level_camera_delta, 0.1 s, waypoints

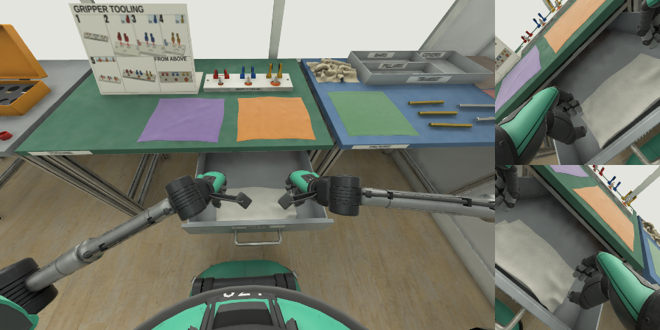R 147 482 213, 1 100 -8, -18 8 98, 26, tips 15 26 125, 21 67 125, 4 67 125, -12 68 122, -28 70 109. L -81 479 207, 0 100 -8, -11 -8 -99, 26, tips 15 -27 124, 21 -68 126, 4 -67 125, -12 -68 122, -27 -70 109. Base. Head -3 46. Camera 1247, 1 82 57, 100 -1 0

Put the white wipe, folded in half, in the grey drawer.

R500498501500500500501t500500500i500500500m500501500r500499500l500500500 L500498500501500500499t500500500i500500499m500500500r500500500l500500500 B500499500 E497498
